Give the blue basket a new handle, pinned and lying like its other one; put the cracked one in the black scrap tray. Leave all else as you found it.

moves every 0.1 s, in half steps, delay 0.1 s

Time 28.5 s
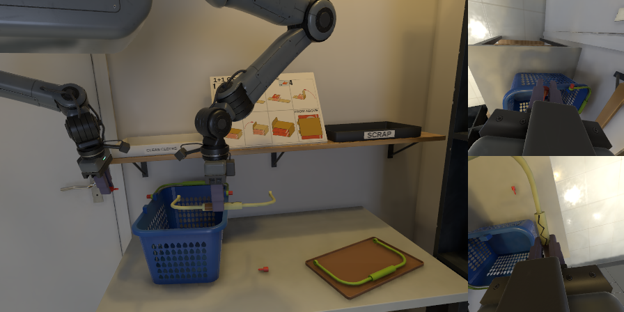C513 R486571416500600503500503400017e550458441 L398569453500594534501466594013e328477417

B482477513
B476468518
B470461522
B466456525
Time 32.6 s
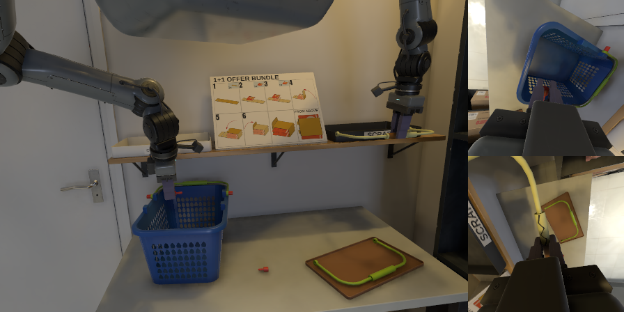C513 R627539467498599516512516402017e604399439 L450569436493594534481466592013e389477386

R514490509
hold
hold
hold
hold
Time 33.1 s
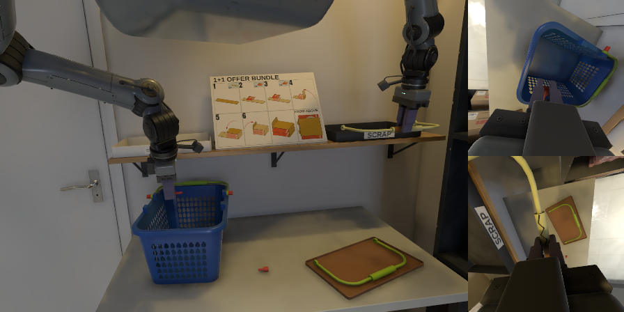C513 R631536469498598518511518402017e604399438 L450569436493594534481466592013e389477386

hold
hold
R498500499
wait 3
R499500515
R496500536e502506501
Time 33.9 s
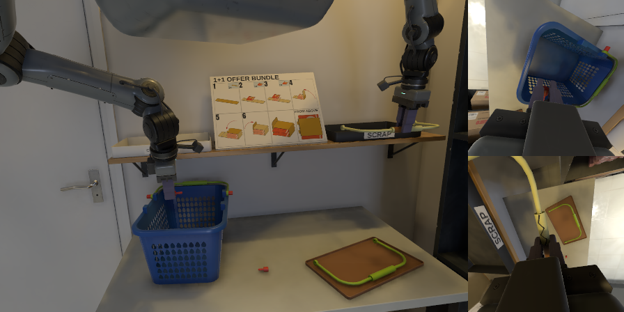C513 R631536469498598518511518402017e604398438 L450569436493594534481466592013e389477386

R495500562
R494500583
R492498596503502499500
R493498600
